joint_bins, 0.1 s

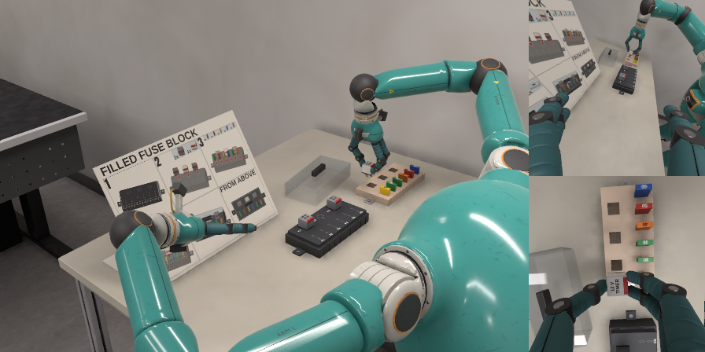R joints 135 83 -98 108 -78 92 47, 494 -306 95, 2 -19 -98, -100 -6 -1, 22, tips 0 -20 145, 12 20 146, -12 20 146. L joints 18 91 27 107 147 -69 45, 440 269 195, 18 -88 -44, -94 -29 19, 126, tips 0 75 145, 12 -74 147, -12 -74 147. Torso joints 371. Base. Camera -332 859 814, 64 -60 -47, -70 -72 -4

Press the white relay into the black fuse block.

135 118 126 127 135 128 137 16 128 128 128 128 128 128 128 128 128 128 128 128 128 128 128 128 255 128 128 128 128 128 128 128 128 128 128 128 128 128
